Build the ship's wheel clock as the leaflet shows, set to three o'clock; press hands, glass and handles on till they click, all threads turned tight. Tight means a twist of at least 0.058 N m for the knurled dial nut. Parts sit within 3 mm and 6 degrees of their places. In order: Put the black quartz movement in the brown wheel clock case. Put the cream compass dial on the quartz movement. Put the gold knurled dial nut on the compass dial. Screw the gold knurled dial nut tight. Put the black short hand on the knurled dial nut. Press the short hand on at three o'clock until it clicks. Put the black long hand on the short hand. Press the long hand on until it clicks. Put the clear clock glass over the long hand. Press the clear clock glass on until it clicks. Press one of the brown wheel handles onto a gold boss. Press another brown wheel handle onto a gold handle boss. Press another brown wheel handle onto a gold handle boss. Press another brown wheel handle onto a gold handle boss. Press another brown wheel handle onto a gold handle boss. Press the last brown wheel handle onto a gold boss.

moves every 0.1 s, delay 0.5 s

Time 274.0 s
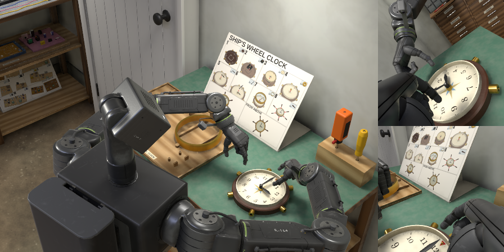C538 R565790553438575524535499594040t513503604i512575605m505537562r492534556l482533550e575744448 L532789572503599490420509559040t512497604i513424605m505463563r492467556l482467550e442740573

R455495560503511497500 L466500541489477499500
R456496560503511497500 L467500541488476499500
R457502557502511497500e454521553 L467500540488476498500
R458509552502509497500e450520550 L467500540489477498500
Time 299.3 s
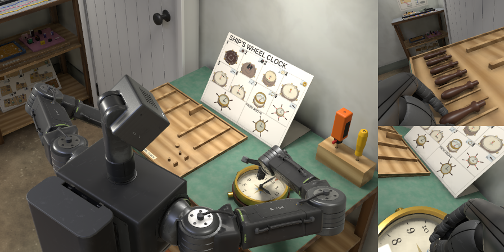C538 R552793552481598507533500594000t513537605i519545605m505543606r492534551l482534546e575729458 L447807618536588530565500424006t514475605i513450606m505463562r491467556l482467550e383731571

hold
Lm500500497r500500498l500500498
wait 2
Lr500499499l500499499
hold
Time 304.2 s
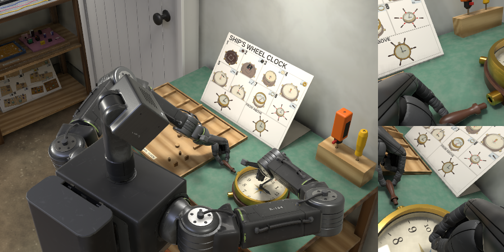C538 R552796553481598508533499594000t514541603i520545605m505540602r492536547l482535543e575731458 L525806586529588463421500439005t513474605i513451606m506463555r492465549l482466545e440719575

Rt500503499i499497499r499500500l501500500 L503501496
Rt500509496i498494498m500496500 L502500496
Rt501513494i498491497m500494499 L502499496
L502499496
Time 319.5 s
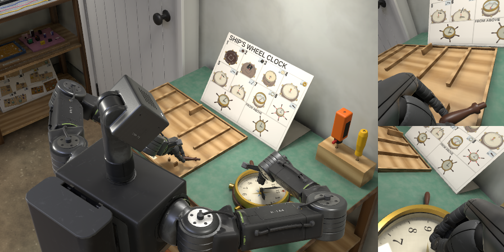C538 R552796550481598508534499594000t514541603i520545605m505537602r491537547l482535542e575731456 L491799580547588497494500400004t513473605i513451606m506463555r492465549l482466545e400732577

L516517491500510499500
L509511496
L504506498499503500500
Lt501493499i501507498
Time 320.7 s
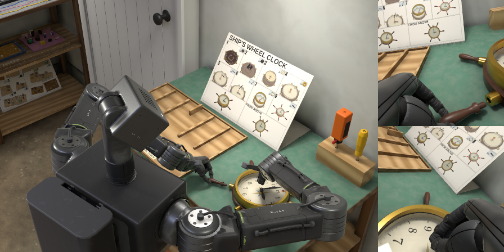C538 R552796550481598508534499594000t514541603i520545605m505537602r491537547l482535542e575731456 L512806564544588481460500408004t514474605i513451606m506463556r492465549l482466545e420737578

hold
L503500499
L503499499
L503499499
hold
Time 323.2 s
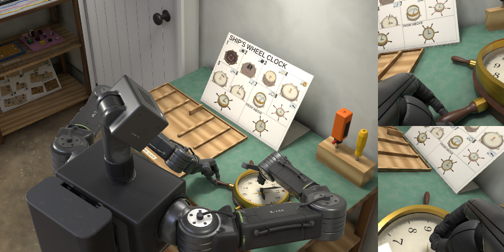C538 R552796550481598507534499594000t514541603i519545605m505537602r491537547l482535542e575731455 L518807562544588482461500408002t512472604i513451606m506463554r492464547l481465543e427737577

hold
hold
R498506499 L500500501t505478491i505523489
R498503499 L498500505500501500500t501492498i501508498
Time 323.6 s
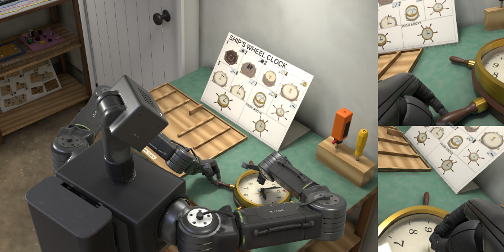C538 R552796550481598507534499594000t514541603i519545605m505537602r491537547l482535542e575731455 L518807561543588482461500408003t512472604i513451606m506462553r492464547l481465543e428738577

L500499511501503502500t500501500i500499500
L505499516502507505500
L512499524505511509500e515479500
L519499529507515511500e525474498
R499503500 L525498533508518513500
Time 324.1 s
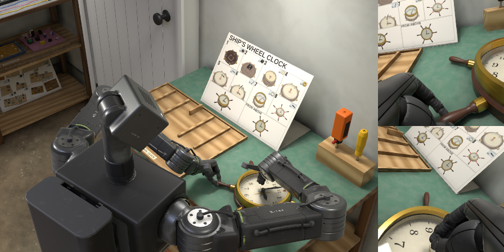C538 R552796550481598507534499594000t514541603i519545605m505537602r491537547l482535542e575731455 L518807561543588481461500408003t513472604i513451606m506462553r492464547l481465543e428738577

L529498532509519513500t500494499
L533497530510520513500t501493499
R498503500 L535497527511520512500t502492498e542485486
R498503500 L538497524512520511500t502492498e542495484
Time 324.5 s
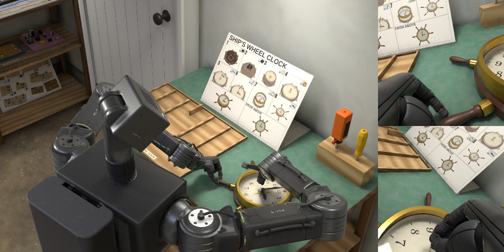C538 R552796550481598507534500594000t514541603i520546605m505537602r491537547l482535542e575731456 L520807566537591481454500411009t512478605i513451606m506462553r492464547l481465543e429735577

L539497520513520511500t503492498e539506483
R498503500e499500504 L541497516513520510500t503492498e541510480
R498503500 L542498512514520509500t503494499i501505499m499501509r500503508l501502507e537519479
L543498508514520508500t503490498i501510497m499501508r500502507l501502505e538523476
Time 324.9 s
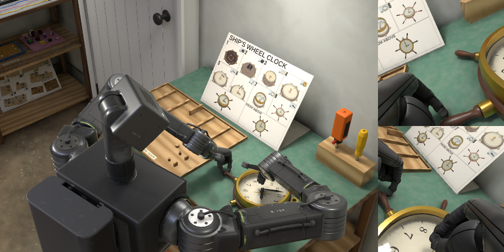C538 R552796550481598507534500594000t514541603i520546605m505537602r491537547l482535542e575731456 L528807576519597483436499423008t511477605i513450606m506462553r492464547l481465543e439727576

R498503500 L541500504514519508500t503486496i502514495m500501503r500501503l501501502e537527473
L535500501513516506500t504487496i502510496m500500497r500500498l500500498
R497503500 L528500499511513505500t503491498i501505498m500500498r500500498l500500499
R497503500 L517499499t502497500i500501500m500500501r500500501l500500501
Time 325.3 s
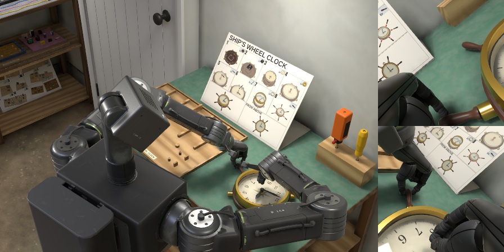C538 R552796550481598507534500594000t514541603i520546605m505537602r491537547l482535542e575731456 L540807583504600494421500438006t510475604i513450606m506462553r492464547l481465543e451726571

L509498499504505501500t501500500i499499500
Lt501501500i499498500m500500502
Lt501500499i499497500r500500501
Lt501499499i499496500
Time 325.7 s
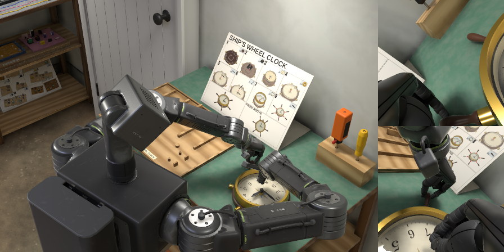C538 R553796550481598507534500594000t514541603i520546605m505537602r491537547l482535542e575730456 L552806585496600508411500455005t509476604i514454605m505463558r492466551l482467546e463732563

Lt502502499i499492500m500500501l500500501
Lt504501499i499491500m500500501r500500501
Lt505500500m500500502r500500502l500500501
Lt506499500l500500501
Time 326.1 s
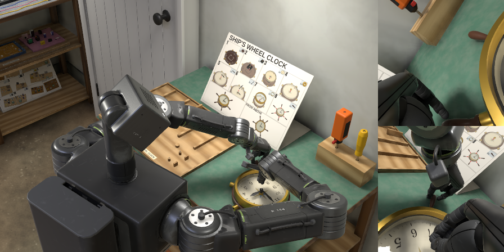C538 R552796550481598507534500594000t514541603i520546605m505537602r491537547l482535542e575730456 L556806585495599513408500461010t508481605i513453605m505463560r492466553l482467548e467735560

Lt505498500
Lt505497500
hold
L499497499t504496500
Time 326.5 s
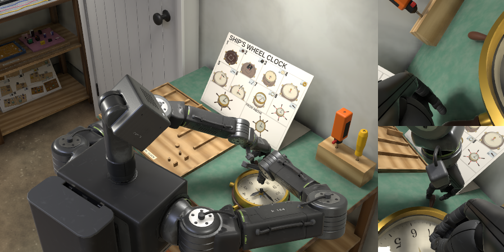C538 R552796550481598507534500594000t514541603i520546605m505537602r491537547l482535542e575730456 L556806585495599513408500461017t509484604i513444605m505463561r492466554l482467549e467735560

L498492499500499500500l500500501
L495483501500496500500
L491473504500492500500t501498500i500501500
L482466510500487499500t499496499i501503499l501500500
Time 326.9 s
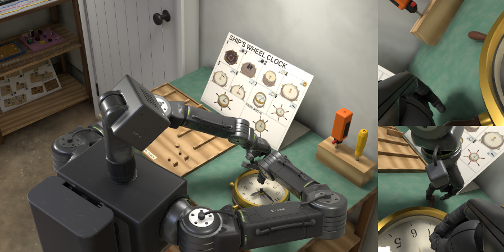C538 R552796550481598507534500594000t514541603i520546605m505537602r491537547l482535542e575730456 L556806585495599513408500461019t512484604i512442605m505463562r492466555l482467549e467735560

L472463514499481498500t498491498i501509498m500500498r500500498l501500498
L461471518498478496500t498500500i500499500m500500501r500500501l501500500e469471522
L452481521497476493500t499500501i500499501m500500501r500500501e462475524
L445492524497476491500t500495499i501504499m500500499r499500500l500500499
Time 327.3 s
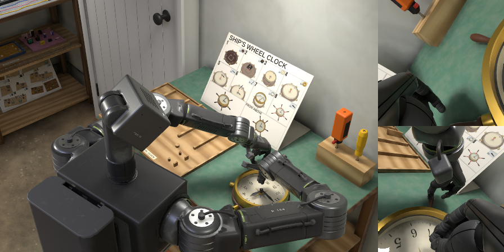C538 R552796550481598507534500594000t514541603i520546605m505537602r491537547l482535542e575730456 L555803585495599513409500459016t515481604i512442605m505463562r492466555l482467550e467733560

L441498525496476490500t499500500i500499500m499500500r499500500l499500500
L440501525496476489500i499497501m500500501
L440501524496476489500m500500501r500500501l500500501
L440502524497476489500t500502501e447503516
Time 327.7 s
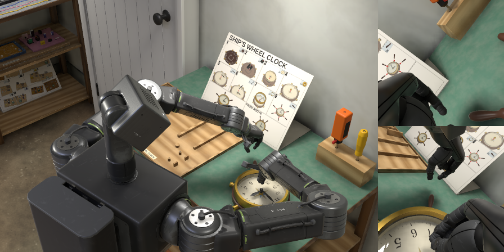C538 R552796550481598507534500594000t514541603i520546605m505537602r491537547l482535542e575730456 L547793589495599511418502442010t513477604i513446604m505463562r492466555l483467550e460724566

L440502524497476489500e449502512
L440502524497476489500
L440502524496476489500
L440502524496476490500
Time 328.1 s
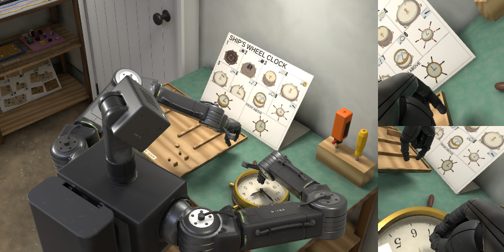C538 R552796550481598507534500594000t514541603i520546605m505537602r491537547l482535542e575731456 L530792596504600507436508423011t513477604i513444605m505463562r491466555l482467550e445720573

L440503524496476490500e449506501
L440503524497476490500e452507499
L440503523497476489500e453507496
L440503523497476489500e453507494
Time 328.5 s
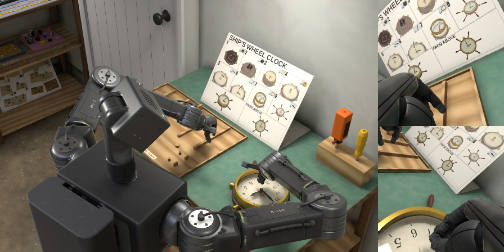C538 R552796550481598507534500594000t514541603i520546605m505537602r491537547l482535542e575731456 L512793604515599507459512410013t512478605i513443606m505463562r491466556l482467550e428721578

L440503523497476489500e455507492
L441502523497476489500e458505490
L442502523497477489500
L442502523497477489500
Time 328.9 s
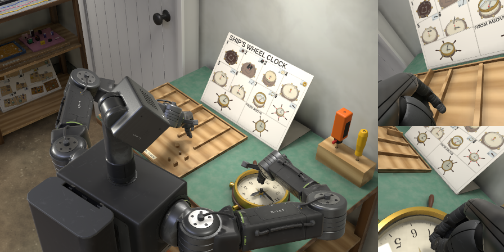C538 R552796550481598507534500594000t514541603i520546605m505537602r491537547l482535542e575731456 L494793611525597508485512402013t512478605i513443606m505463562r491466556l482467550e412723578

L442502522497477490500
L442504522497476491500
L443507522498475492500
L445511521499475494500
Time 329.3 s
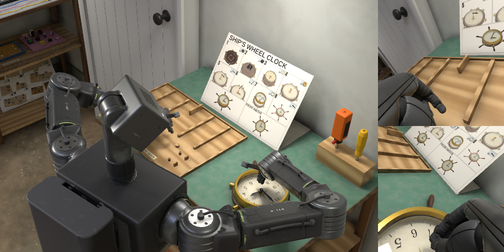C538 R552796550481598507534500594000t514541603i520546605m505537602r491537547l482535542e575730456 L476794619534593512512509401013t512478605i513443606m505463562r491466556l482467550e397725576

L447514520499475497500e488502494
L456514516500479499500
L467511513500484500500
L480507507500490500500
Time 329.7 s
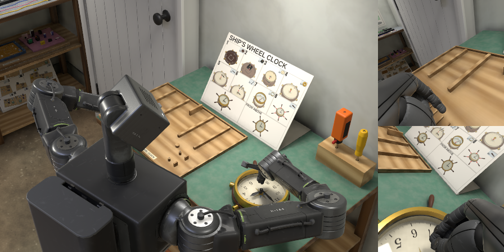C538 R552796550481598507534500594000t514541603i520546605m505537602r491537547l482535542e575730456 L458795626540590518537502407013t512478605i513443606m505463562r491466556l482467550e385727571

hold
hold
hold
hold
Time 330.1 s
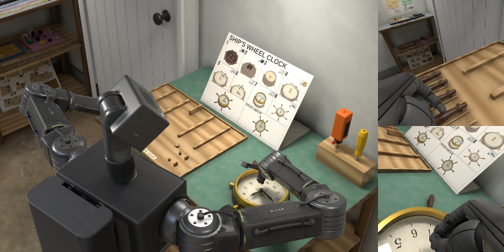C538 R552796551481598507534500594000t514541603i520546605m505537602r491537547l482535542e575730456 L444798632539588527557500418013t512478605i513443606m505463562r491466556l482467550e379728569

L498505502
L497510503
L496513504
L497513503
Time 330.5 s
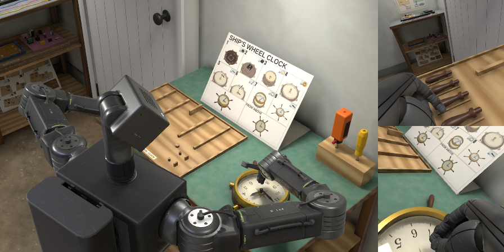C538 R552796551481598507534500594000t514541603i520546605m505537602r491537547l482535542e575730456 L438800634537588530564499423013t512478605i513443606m505463562r491466556l482467550e379729568

L498512502
L499510501
L499507500
hold
L500501499
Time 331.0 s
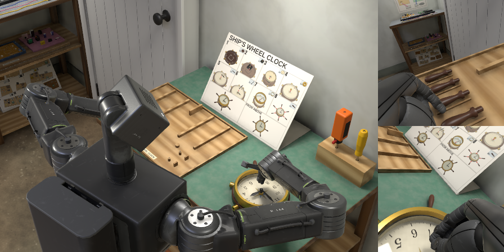C538 R552796551481598507534500594000t514541603i519546605m505537602r491537547l482535542e575730457 L438803635536588530564499423013t512478605i513443606m505463562r491466556l482467550e379729569

Lt500496500i500504500
Lt500494500i500506500
Lt500496500i501506500
Lt500500499i501506500
